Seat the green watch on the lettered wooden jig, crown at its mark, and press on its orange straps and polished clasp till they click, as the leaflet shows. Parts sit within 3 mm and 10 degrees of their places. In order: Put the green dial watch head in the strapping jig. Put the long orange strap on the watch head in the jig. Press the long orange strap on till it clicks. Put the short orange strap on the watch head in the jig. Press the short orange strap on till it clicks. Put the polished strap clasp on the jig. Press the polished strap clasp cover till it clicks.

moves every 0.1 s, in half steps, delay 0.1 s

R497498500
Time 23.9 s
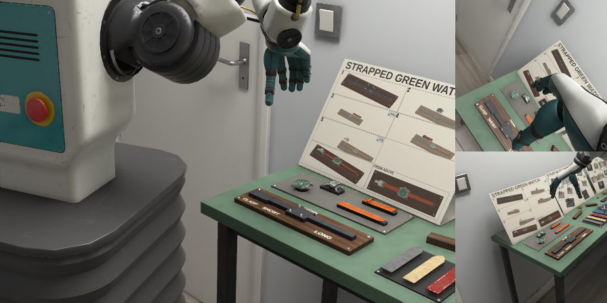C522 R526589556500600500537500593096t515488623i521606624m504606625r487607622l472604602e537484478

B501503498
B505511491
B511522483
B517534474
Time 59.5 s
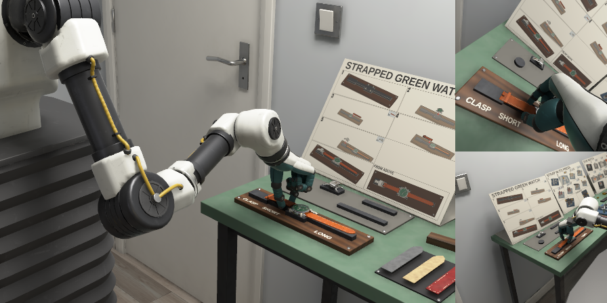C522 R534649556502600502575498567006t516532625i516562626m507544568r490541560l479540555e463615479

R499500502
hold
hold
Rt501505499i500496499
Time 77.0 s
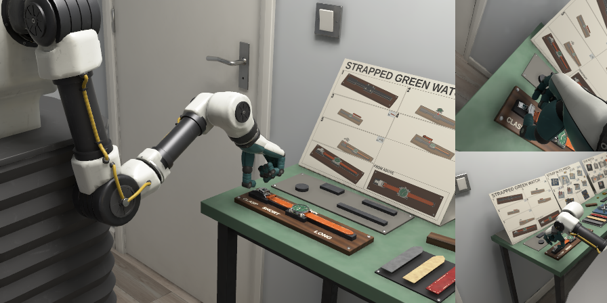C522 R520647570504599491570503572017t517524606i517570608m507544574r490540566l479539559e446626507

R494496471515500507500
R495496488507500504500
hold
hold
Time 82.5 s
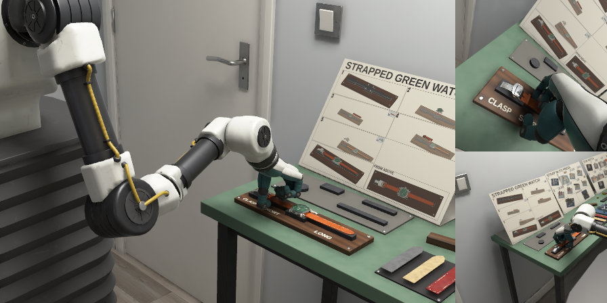C522 R528655560500600500572500569017t517524606i517570608m507544574r490540566l478539560e456620486

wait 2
R500482503t498489503i498512504
R500462503t499485512i498520516
R500434503503500497500t499480516i499522516
R496414502507500492500t500485513i500513510
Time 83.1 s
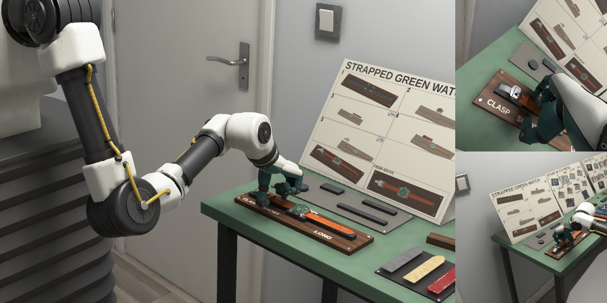C522 R528652561500600500572500569032t516516611i515581616m507544574r490540566l478539560e457620486

R478406494509500489500t502490506
R459410489512500486500t500496502
R439424485515500486500
R429442484516498485500
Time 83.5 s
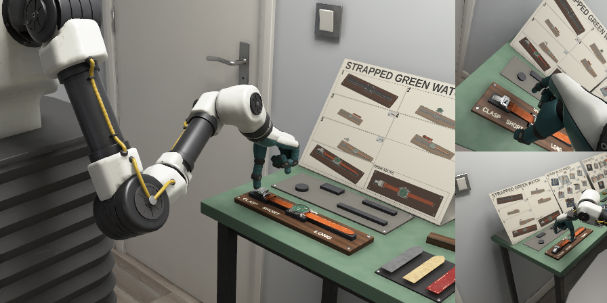C522 R525634560507600506572491569054t517500624i515595625m507544574r490540566l478539560e461615477

R438462486515498486500t499500500
R455474490512500486500
R479486497508500491500
hold
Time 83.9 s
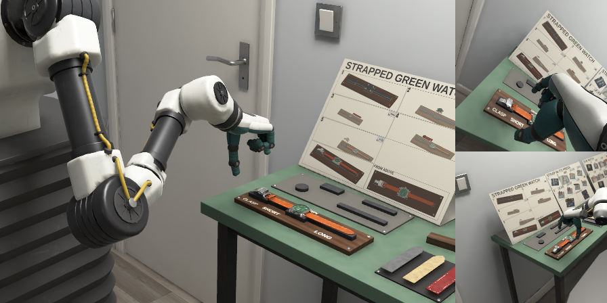C522 R513625556517597516570476568054t515500625i515594626m507544574r490540566l478539560e454611465

hold
R499500504
hold
hold
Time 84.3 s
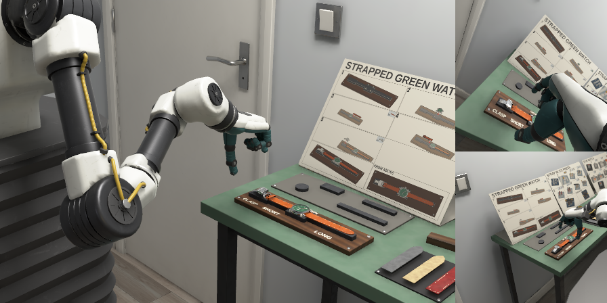C522 R512625556519597518569474567054t515500625i515594626m507544574r490540566l478539560e453610463

hold
R499498504
R500500506
hold
hold
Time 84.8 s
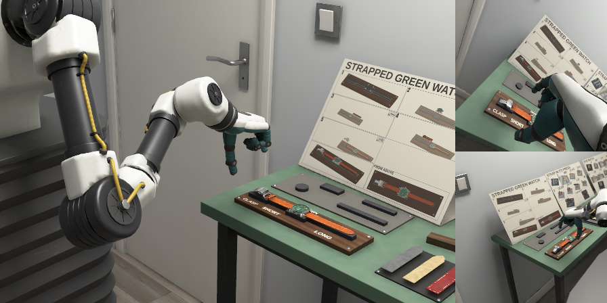C522 R512625556519597518569474567054t515500625i515594626m507544574r490540566l478539560e452611464

hold
hold
hold
hold
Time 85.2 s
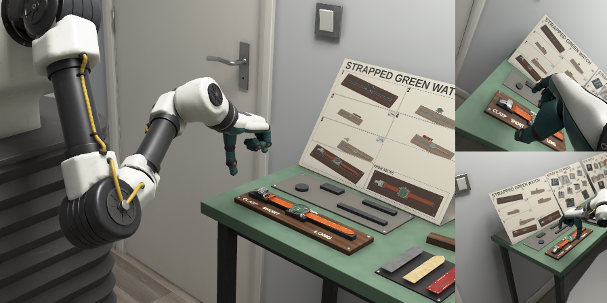C522 R512625556519597518569474567054t515500625i515594626m507544574r490540566l478539560e452611464

hold
hold
hold
hold
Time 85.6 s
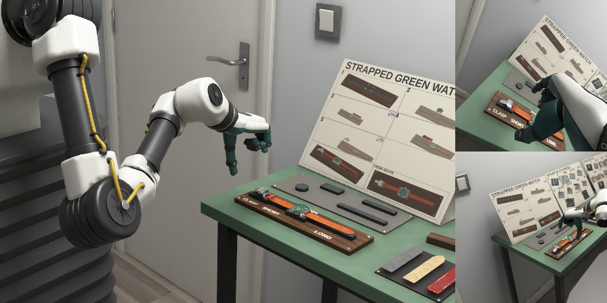C522 R512625556519597518569474567054t515500625i515594626m507544574r490540566l478539560e452611464

done
